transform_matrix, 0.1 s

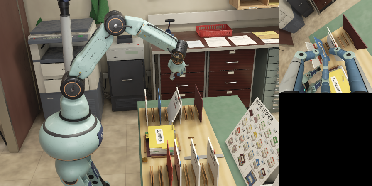R 532 200 325, -2 61 -79, 46 -69 -55, 22, tips 0 -18 146, 17 10 147, -16 10 146. Base. Camera 309 -1528 1058, 1 90 -44, 100 -4 -5
matrix: 0.887 0.462 -0.021 0.532 0.376 -0.694 0.614 0.200 0.270 -0.553 -0.789 0.325; gripper: 0.022; thumb: 0.000 -0.018 0.146; index: 0.017 0.010 0.147; middle: -0.016 0.010 0.146
base: 0.000 0.000 0.000

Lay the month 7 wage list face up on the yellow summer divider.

matrix: 0.913 0.393 -0.114 0.550 0.372 -0.682 0.629 0.175 0.169 -0.617 -0.769 0.292; gripper: 0.024; thumb: 0.000 -0.020 0.147; index: 0.018 0.010 0.147; middle: -0.018 0.010 0.146
